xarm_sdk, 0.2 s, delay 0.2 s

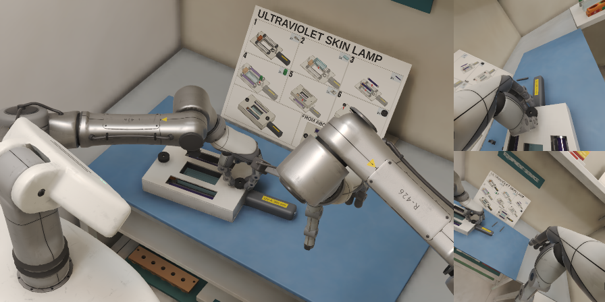R 487 -168 368, 0 0 -100, 100 0 0, 104, tips 9 -10 133, 25 112 135, 7 113 135, -11 113 131. L 698 151 72, 0 1 -100, -62 79 1, 19, tips 16 -34 133, 26 -68 135, 7 -70 134, -11 -44 67. Base. Camera -279 -514 1315, 58 42 -70, 60 -80 2
right.set_servo_cartesian([486.6, -168.3, 368.2, -180.0, 0.1, 90.0])
right.set_gripper_position(850)
right.move_thumb(8.8, -10.0, 133.1)
right.move_index(24.9, 112.3, 134.9)
right.move_middle(6.5, 112.7, 135.3)
right.move_ring(-11.4, 113.1, 131.3)
left.set_servo_cartesian([698.5, 150.9, 71.8, 179.4, 0.2, -141.9])
left.set_gripper_position(157)
left.move_thumb(15.9, -34.1, 133.4)
left.move_index(26.0, -68.4, 135.0)
left.move_middle(6.8, -70.5, 134.3)
left.move_ring(-10.8, -43.6, 66.7)
base.move(0.0, 0.0, 0.0)

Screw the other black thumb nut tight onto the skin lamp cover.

right.set_servo_cartesian([487.8, -169.4, 367.5, -179.9, 0.0, 90.0])
left.set_servo_cartesian([700.6, 150.7, 72.5, 179.7, -0.2, -186.0])
left.set_gripper_position(37)
left.move_thumb(16.0, -37.4, 132.4)
left.move_index(25.1, -66.6, 134.1)
left.move_middle(6.8, -69.5, 133.4)
left.move_ring(-10.9, -43.9, 65.8)
